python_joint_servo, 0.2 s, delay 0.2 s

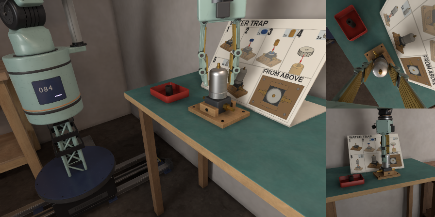R joints -30 49 85 0 45 68, 800 443 126, 1 0 -100, 62 79 0, 62. Torso joints 162. Camera 1244 -16 330, -78 45 -43, 53 84 -9
arm.servo_j([-0.524, 0.856, 1.492, -0.004, 0.790, 1.193])
arm.gripper.move(0.062)
torso.move(0.162)

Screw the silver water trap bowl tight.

arm.servo_j([-0.523, 0.859, 1.484, -0.002, 0.801, 0.524])
